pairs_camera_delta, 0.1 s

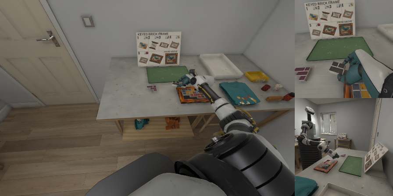R 243 -113 865, -63 37 68, 24 -74 63, 20, tips 16 22 124, 15 71 125, 6 45 63, -10 43 55, -22 42 50. Base. Camera 663, 1 -64 -77

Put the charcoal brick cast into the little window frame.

position x=+29 y=+23 z=-19 rotation rx=-0.5 ry=-6.6 rz=-7.9 grip=-15 thumb thumb_x=+2 thumb_y=+21 thumb_z=-5 index index_x=+3 index_y=-20 index_z=-6 middle middle_x=+0 middle_y=+0 middle_z=+0 ring ring_x=+0 ring_y=+0 ring_z=+0 little little_x=+1 little_y=+0 little_z=+0
